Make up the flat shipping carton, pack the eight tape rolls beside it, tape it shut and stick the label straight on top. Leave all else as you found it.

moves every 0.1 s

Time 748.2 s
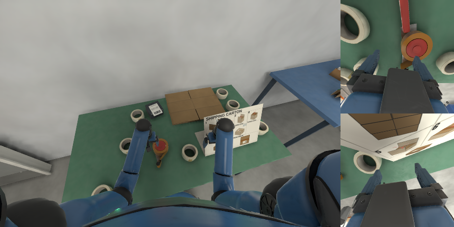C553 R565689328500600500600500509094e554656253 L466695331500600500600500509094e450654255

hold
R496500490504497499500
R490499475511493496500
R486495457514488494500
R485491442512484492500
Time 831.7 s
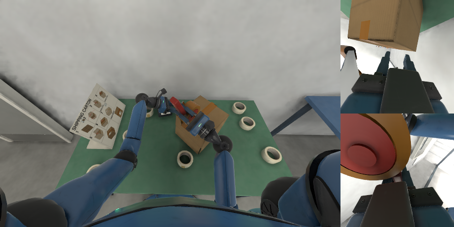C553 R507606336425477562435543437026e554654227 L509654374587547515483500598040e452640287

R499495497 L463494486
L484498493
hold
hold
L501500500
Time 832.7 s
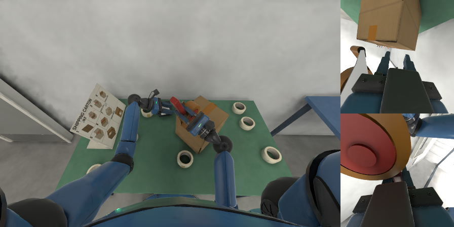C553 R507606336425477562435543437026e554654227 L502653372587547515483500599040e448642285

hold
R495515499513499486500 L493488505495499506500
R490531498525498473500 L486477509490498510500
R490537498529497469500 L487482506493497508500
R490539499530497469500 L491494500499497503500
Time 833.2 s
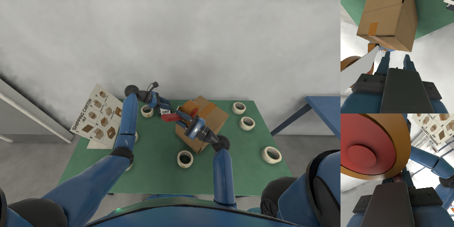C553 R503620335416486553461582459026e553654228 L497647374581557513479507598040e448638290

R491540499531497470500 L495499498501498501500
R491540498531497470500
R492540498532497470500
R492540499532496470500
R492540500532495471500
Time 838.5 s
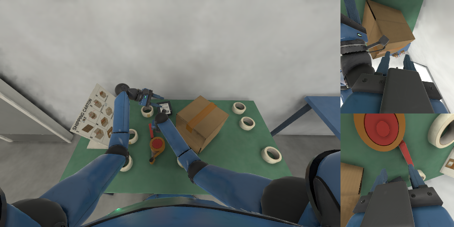C553 R478696363478593529404475508060e531647280 L485644378583554516525439575040e443637292

R531451505495526526500 L478495507539525505500
R531454503492527529500 L478495507539525505500
R531456503490529531500 L477494507540524505500
R532457503488529533500 L477494507540523506500
R533457502485528535500 L478495506540523506500
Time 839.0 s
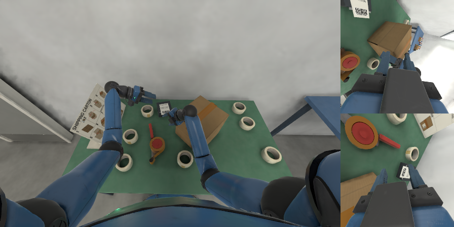C553 R495671366445576534449437559060e545651273 L473641381584551518552415497040e437634295

R534458502483527536500 L479494506541524506500
R535458502481526536500 L478494507541523506500
R535458502479524536500 L478494507540523506500
R535458502478521537500 L478494507540522506500
R535459502477519537500 L478494506541522506500
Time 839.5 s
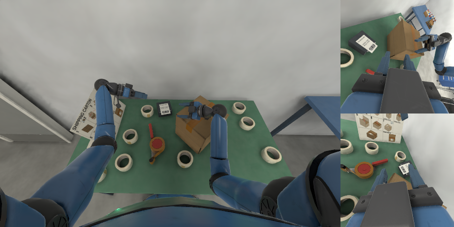C553 R514648367420544541522458588060e554653270 L460638385586547519541456420040e430629299

R525470501483512526500 L478494506541522507500
R510487500493505511500 L478494506541521507500
L477494506542520507500
R499499499500500501500 L477495506542520507500
R500499499 L478494506542520507500
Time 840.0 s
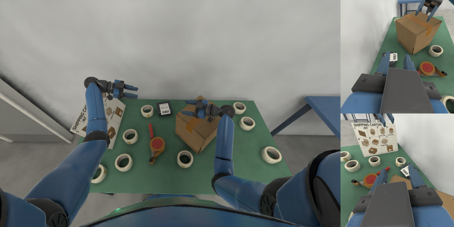C553 R519643368417535543535473590060e557653269 L448635389587544520505534406040e423624302

L479494506541520507500
L486496504529514505500
L495498501512505502500
hold
hold
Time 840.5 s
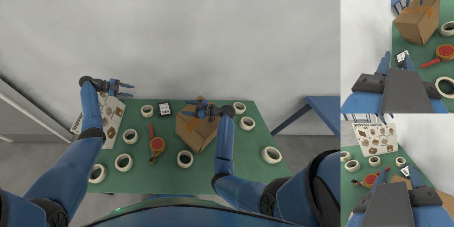C553 R519643367417535543535473590060e557653269 L443633390588542521488563424040e420620304

L500500500500500500500
hold
R500500501
hold
R501499501
hold
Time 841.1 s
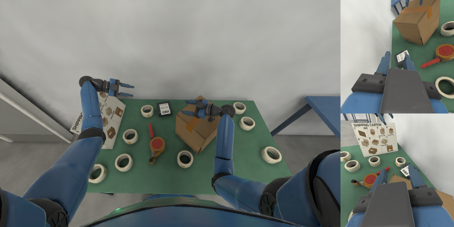C553 R519643368417535543535473590060e557653270 L443634390588542521488563424040e420620304

hold
hold
B500501495
B500502484
B501504470
B502506457
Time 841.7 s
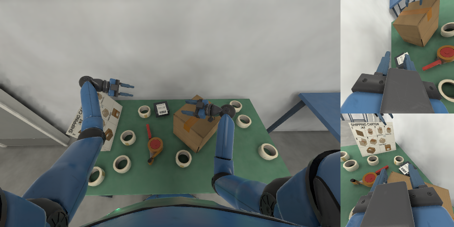C553 R519643368417535543535473590060e557653270 L443634390588542521488563424040e420620304

B502507446
B502508437
B502509431
B502509428
B502509429
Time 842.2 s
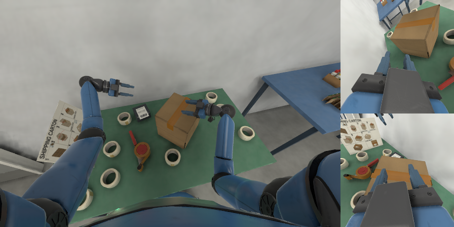C553 R519643368417535543535473590060e557653270 L443634390588542521488563424040e420620304

B503509433
B502508440
R499500500 B502506448
B501505460
B501504473
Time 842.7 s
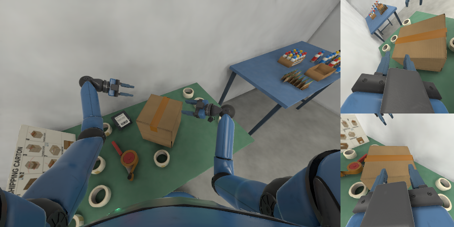C553 R519643368417535543535473590060e557653269 L443634390588542521488563423040e420620304

B500502488
hold
hold
hold
hold
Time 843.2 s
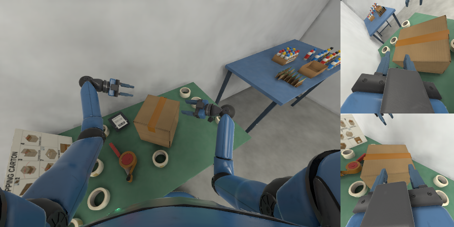C553 R519643368417535543535473590060e557653270 L443634390588542521488563424040e420620304

hold
R500501500 L500500500
R500504500e500504500 L500504500e500504500
R500509499e500510500 L500510499e500511500
R500515499e500517500 L500516499e500517500
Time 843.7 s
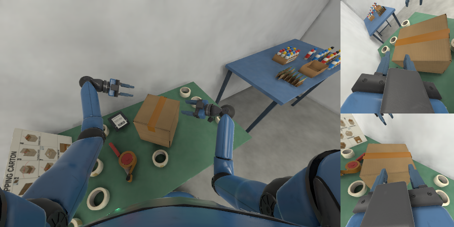C553 R519643368417535543535473590060e557653270 L443634390588542521488563424040e420620304

R500520500e500520500 L500520500e500520500
R500525501e500521499 L500524501e500521500
R500525500e500521498 L500525500e500521500
R500522499e500520499 L500522500e500520500
R500520499e500520500 L500519500e500520500
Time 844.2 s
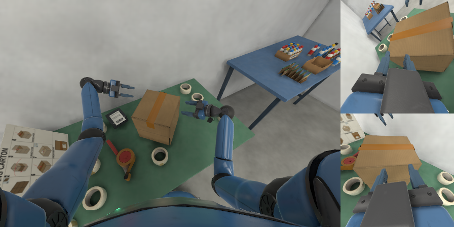C553 R519645368417535543535473590060e557654269 L443636390588542521488563424040e420622303

R500520499e500520500 L500519499e500520500
R500518500e500520500 L500518499e500520500
R500518500e500520501 L500519500e500520500
R500520500e500520500 L500520500e500520500
R500520500e500520500 L500520500e500520500
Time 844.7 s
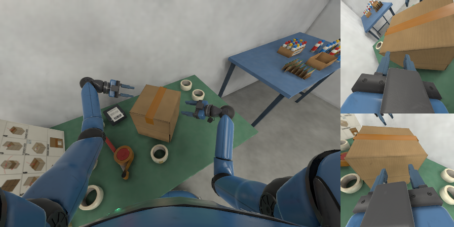C553 R519645368417535543535473590060e557653269 L443635390588542521488563424040e420621304

R500520500e500520500 L500519500e500520500
R500519499e500520500 L500519500e500520500
R500519499e500520500 L500519500e500520500
R500520500e500520500 L500520500e500520500
R500520500e500520500 L500520500e500520500
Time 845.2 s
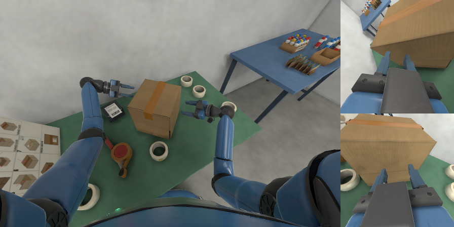C553 R519644368417535543535473590060e557654269 L443635390588542521488563424040e420622304

R500519500e500520501 L500519499e500520500
R500516500e500520501 L500516499e500520500
R500511500e500517503 L500511500e500517501
Re500509502 L500504500
hold
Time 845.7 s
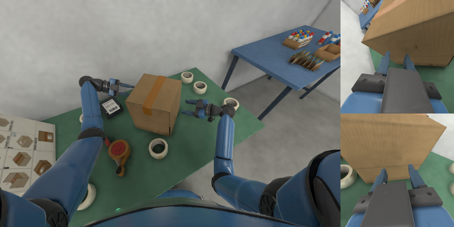C553 R519643368417535543535473590060e557653270 L443633390588542521488563423040e420620304

hold
hold
hold
R491486498499493508534 L501503494506503503540
R483473497498486514500 L501505488511505505540
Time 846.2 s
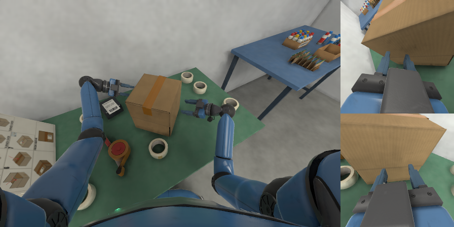C553 R517640368413531539532475591060e557652271 L443634389588543521485566426040e420621303

R488479498498490510500 L500504491508503503540
L500501497503501501540
L500500500501500500540
R500500499 L500500500500500500537
hold
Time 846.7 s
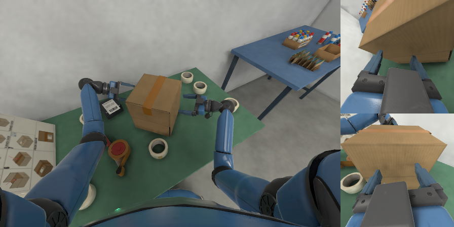C553 R514635367408524531526479594094e558651276 L443635387587544522481571432083e421624301

hold
hold
hold
R492500502500499500500 L508500497
R484500505 L516500494500499500500
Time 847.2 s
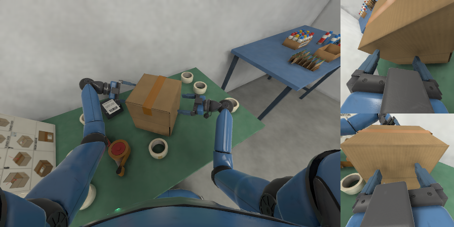C553 R512635368408524530525479595094e557651276 L445635386587544522481571432094e421625300

R482499506 L518500494
R484499505 L516499495
R488500502 L513499496
R488499501 L514499496
R489490501 L514491497
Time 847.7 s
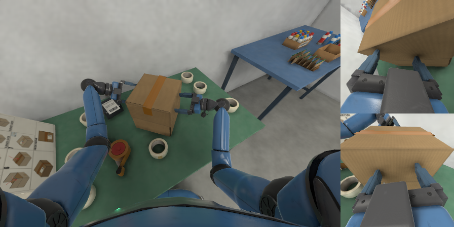C553 R509634369408524530525480595094e556650277 L447634385586545525483571431094e423628298

R490479503499499502500 L515481496497502498500
R495470509490492509500 L520475490487503492500
R500467515480485516500 L525473483475503484500
R502471518474485517500 L527476483469501481500
R500479516471488515500 L527481485468500481500
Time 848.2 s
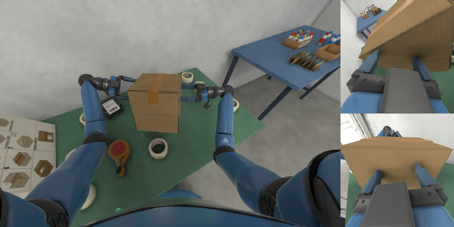C553 R514619375400508506507515599094e560641294 L452621379594531512497543410094e423626300

R498487510469493512500 L525487487467500482500
R496494505468497510500 L523493489466500485500
R495500501466501508500 L521500492465500488500
R494506500465503507500 L520506495464500489500
R493511499464505506500 L519510497464500491500
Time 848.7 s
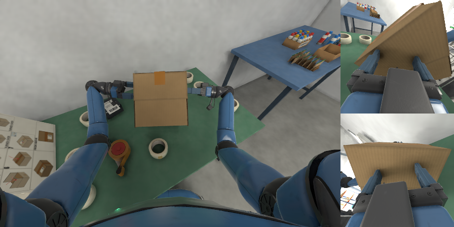C553 R518620377400495503498572570094e563638299 L457619376600508503504478403094e424627300

R493513497464507505500 L519513498464500493500
R493514496464508504500 L518514499464500494500
R492515495464508504500 L518515499464500495500
R493517495464508504500 L517515500464499496500
R493519494464508504500 L517515503464498497500
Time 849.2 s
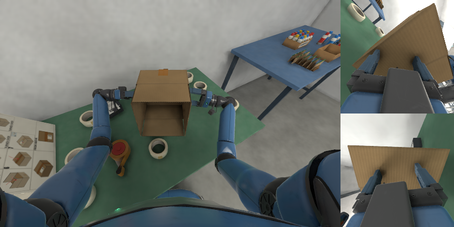C553 R521629375402496520498600508094e562645287 L459627376600499505502421439094e425629298

R492519493464508504500 L517517504464497497500
R492519492465509503500 L518518505464496498500
R492519492465509503500 L518520506465495500500
R492521491465509504500 L518522506465495502500
R491522491465510504500 L518525506465494504500
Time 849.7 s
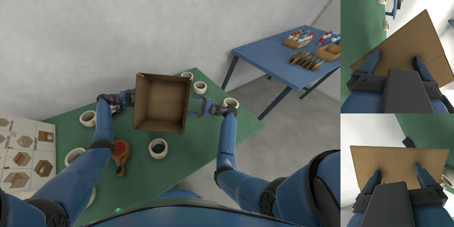C553 R523639371406509533490586450094e560651275 L461637379599503512503400495094e427631296

R491523491465511503500 L518527506466493506500
R491527491465511503500 L519532505467492510500
R491532491465512502500 L519536503468492513500
R491538491465512500500 L518542502470492516500
R490541492468510499500 L518545501474494518500
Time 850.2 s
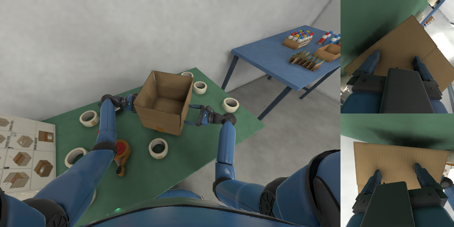C553 R524655365414532540472537411094e557654265 L463655383593532519517418555094e430633295

R489534496480506499500 L516537499484497513500
R489523501 L515525497
R490514502 L514515496498502500500
R493505501 L510506497
R504501497 L498502501
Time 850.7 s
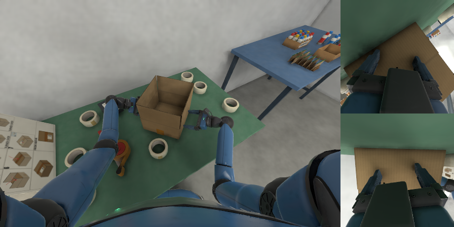C553 R524666363417540538468521408094e557654263 L464666384588545517523429567094e431632297

R515500493 L487501505
R515500494 L485500505
hold
R501500500
hold
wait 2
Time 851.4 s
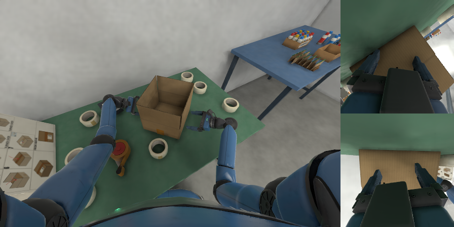C553 R529666361417540539467521408094e557654262 L460666386588544516524429567094e429628300

R501499500
hold
hold
hold
R504478498 L496478502
R507460497 L493459503
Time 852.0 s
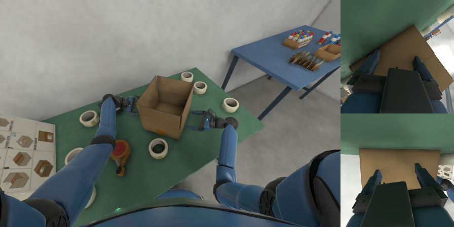C553 R530662361417540539467521408094e558654262 L459662386588544516524429567094e428628300

R505471498 L495470501
R502490499
L500499500
hold
hold
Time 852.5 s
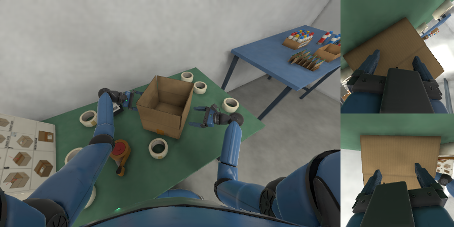C553 R531655360417540539467521408094e559654264 L458655386588544516524429567094e428627300

hold
hold
L500500499
hold
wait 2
R500497499 L501497499
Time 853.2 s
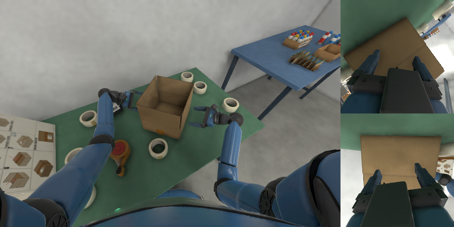C553 R531655360417540539467521408094e559654264 L458655386588544516524429567094e428627300

R500491499e500491500 L501490500e500492500
R500483500e500483500 L500482500e500482500
R500477500e500479501 L500477500e500479500
R500477499e500480501 L500478499e500481499
R500481500e500480500 L500481499e500481500
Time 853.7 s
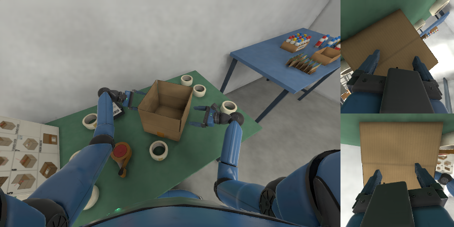C553 R531653360417540539467521408094e559655264 L458653386588544516524429567094e428629300

R500488500e499483499 L500488500e500483500
hold
hold
hold
hold
hold
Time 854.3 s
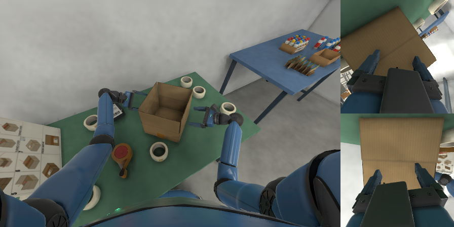C553 R531655360417540539467521408094e559654264 L458655386588544516524429567094e428628300

L470504494505504511460
L439510489509509522460
L428512488509510525460
L428512488507510526460
L428511487506511526500
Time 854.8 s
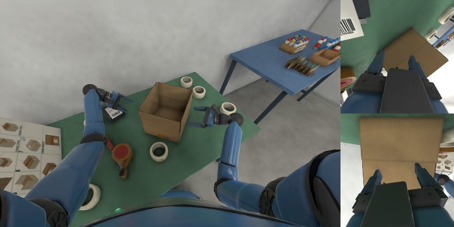C553 R531655360417540539467521408094e559654264 L429660381569571512556436552061e420624300

R500500500 L429511487504511526500
L430510487503510526500
L431509487501510526500
L431509486500511527500
L434508487499512528500
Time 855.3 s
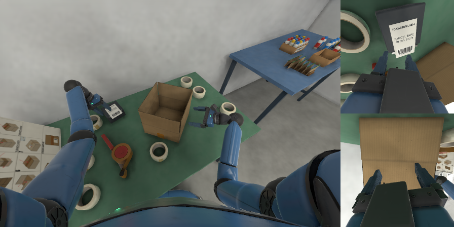C553 R531655360417540539467521408094e559654264 L391665374529595506589470535050e411620301

L450507490498512525500
L469505494497511521500
L486502497498507513500
L496500499
hold
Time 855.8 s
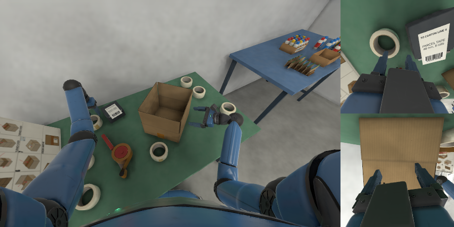C553 R531655360417540539467521408094e558654264 L375668370500600500598500521050e412620300

hold
hold
L500516500
L500531500
L500536499
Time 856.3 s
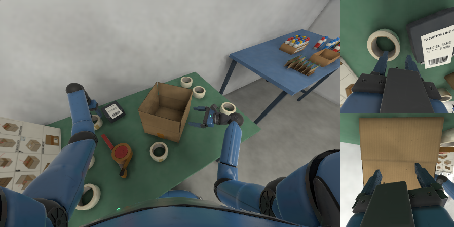C553 R531655360417540539467521408094e558654264 L375675370500600500598500521050e412621300

L500533500
L500525500
L500515500
L500506500
L500501499
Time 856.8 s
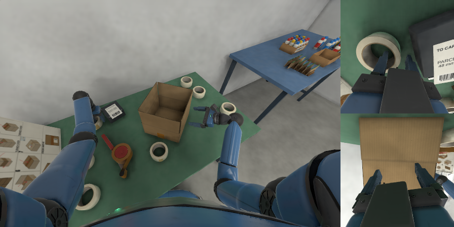C553 R531655360417540539467521408094e559654264 L375687370500600500598500521050e412621300

hold
L500500500500500500460
L500500500500500500460
L500499500500500500460
L500499500500500500460
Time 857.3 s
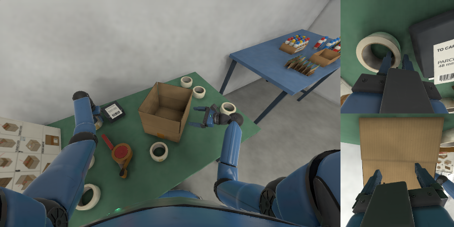C553 R531655360417540539467521408094e559654264 L375687370500600500598500521033e412621300

hold
hold
hold
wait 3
R522501505503499495500 L500480500
R540502509505498491500 L499464501500500501500
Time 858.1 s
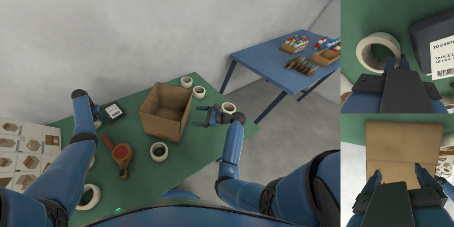C553 R538655362418543539469526408094e560654265 L375681370500600500598500521018e413622299

R530501506503499494500 L492470506501501502500
R510500501501500498500 L486486510502501503500
L488495507
hold
L499499500500500501500
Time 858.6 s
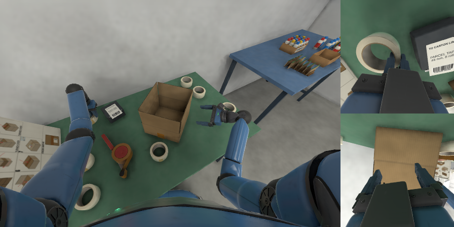C553 R542655363420545540471529409094e562653268 L371676373497600502598502521018e411618302

hold
hold
L501499499 B502494505
B505484513
B509473523
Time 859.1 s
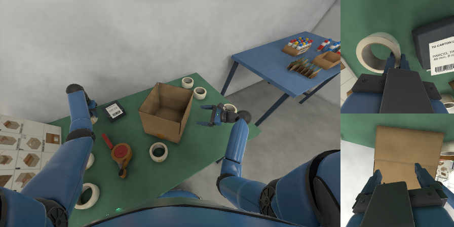C553 R543655363420545540471529409094e563653268 L371676373497600502598502521018e412618302

B512464531
B515455538
L502498501 B518448544
B521443549
B522441552
